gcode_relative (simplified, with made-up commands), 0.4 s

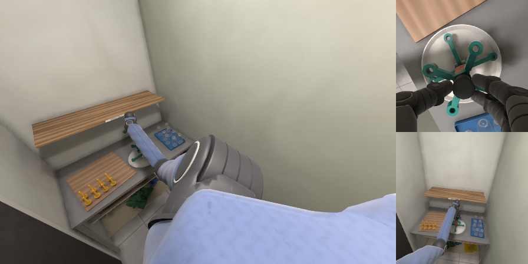R 764 -805 974, 1 -1 -100, 57 -82 2, 30, tips 0 -26 176, 15 25 178, -15 27 179. Base. Head -77 38. Camera 77 -95 1759, 18 -76 -62, -97 -23 0

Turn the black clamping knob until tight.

G91 G1 X-1.1 Y0.1 Z1.3 A0.0 B0.5 C18.4 S48.0
M100 (thumb) 0.0 -9.6 0.8
M100 (index) 0.0 13.3 -0.1
M100 (middle) 0.0 11.6 -0.2
